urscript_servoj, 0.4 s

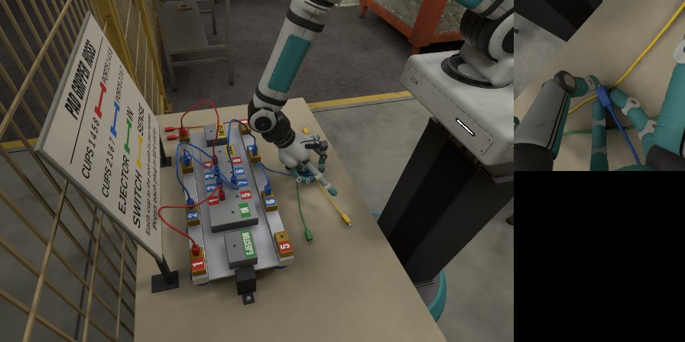R joints 8 55 105 4 58 -2, 388 -33 26, -61 14 -78, 77 -11 -62, 24, tips 0 -14 147, 113 -37 129, 13 17 147, -15 20 147, -113 -37 129. Torso joints 806. Base. Camera 696 521 668, -16 -67 -73, -97 22 1
servoj([0.1431, 0.9676, 1.8332, 0.0652, 1.0139, -0.0333])
rq_move(216)
set_thumb([0.000, -0.014, 0.147])
set_index([0.113, -0.037, 0.129])
set_middle([0.013, 0.017, 0.147])
set_ring([-0.015, 0.020, 0.147])
set_little([-0.113, -0.037, 0.129])
set_torso([0.806])
set_base([0.000, 0.000, 0.0000])

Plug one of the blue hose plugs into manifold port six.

rq_move(225)
set_thumb([0.000, -0.006, 0.147])
set_index([0.112, -0.037, 0.129])
set_middle([0.012, 0.018, 0.146])
set_ring([-0.014, 0.020, 0.147])
set_little([-0.112, -0.037, 0.130])
